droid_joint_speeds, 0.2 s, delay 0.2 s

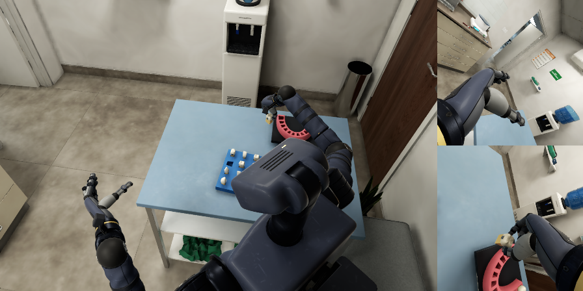R joints 29 56 -9 81 44 -74 -4, 566 -559 990, -9 -22 -97, 100 -6 -7, 16, tips 14 25 124, 15 67 125, 6 45 63, -10 43 56, -22 42 51. L joints 11 18 15 139 40 -66 87, 510 217 1228, 58 -81 -5, -81 -58 5, 96, tips 15 12 123, 21 -106 124, 4 -106 125, -13 -107 122, -28 -104 102. Torso joints 765. Base. Camera -101 321 1997, 50 -43 -75, -64 -77 1

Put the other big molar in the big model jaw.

[0.44, -0.17, -0.12, -0.63, -0.59, -0.15, 0.63, 0.99, 0.000, 0.000, 0.000, 0.000, 0.000, 0.000, 0.000, 0.000, 0.000, 0.000, 0.000, 0.000, 0.000, 0.000, 0.000, 0.00, 0.00, 0.00, 0.00, 0.00, 0.00, 0.00, 0.00, 0.000, 0.000, 0.000, 0.000, 0.000, 0.000, 0.000, 0.000, 0.000, 0.000, 0.000, 0.000, 0.000, 0.000, 0.000, 0.000, 0.000, 0.000, 0.00]
